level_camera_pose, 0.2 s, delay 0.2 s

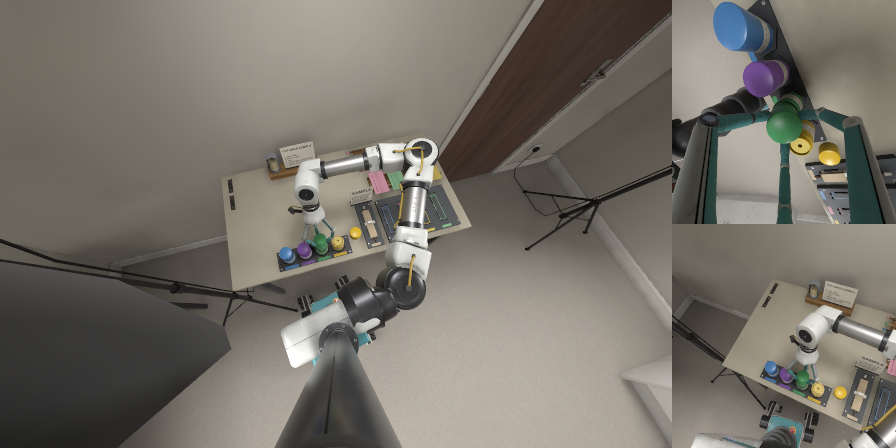R -70 892 273, 8 95 -30, 66 18 73, 46, tips 0 -28 198, 25 15 199, -26 17 199. Camera 1015, 0 93 36, 100 0 0
R482723318508595470566518573046t500500500i500500500m500500500

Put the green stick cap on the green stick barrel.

R482724318508595470566517573031t500535488i454472477m546471478
